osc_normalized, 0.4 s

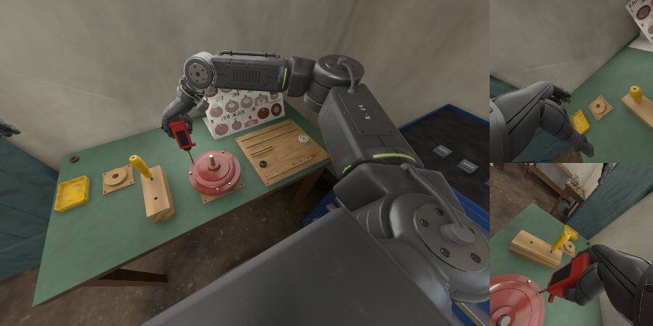R 543 -32 218, 0 1 -100, 31 95 1, 35, tips 5 18 103, 18 65 105, 5 68 105, -10 69 102, -23 62 92. L 501 271 348, 0 0 -100, -100 0 0, 81, tips 13 10 103, 18 -89 104, 3 -90 105, -11 -90 102, -24 -88 86. Base. Camera 117 -33 570, 53 -27 -80, -46 -89 0

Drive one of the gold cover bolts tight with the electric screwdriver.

[0.003, 0.002, 0.029, 0.000, 0.003, 0.377, 0.48, 0.000, 0.000, 0.000, 0.000, 0.000, 0.000, 0.000, 0.000, 0.000, 0.000, 0.000, 0.000, 0.000, 0.000, 0.000, 0.003, 0.001, -0.002, 0.000, 0.000, 0.000, -1.00, 0.000, 0.000, 0.000, 0.000, 0.000, 0.000, 0.000, 0.000, 0.000, 0.000, 0.000, 0.000, 0.000, 0.000, 0.000, 0.000, 0.000, 0.000]
